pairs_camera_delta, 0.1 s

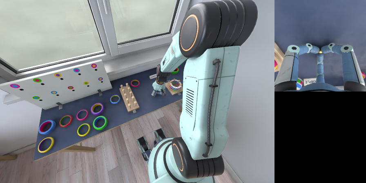R 160 16 759, 0 57 82, -96 -23 17, 8, tips 0 -12 131, 11 5 131, -10 6 132. Base. Camera 640, 0 -56 -83

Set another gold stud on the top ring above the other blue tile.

grip=-8 thumb thumb_x=+0 thumb_y=+4 thumb_z=-3 index index_x=-7 index_y=-3 index_z=-5 middle middle_x=+8 middle_y=-5 middle_z=-5 | base forward=+0 left=+0 turn_left=+0.0
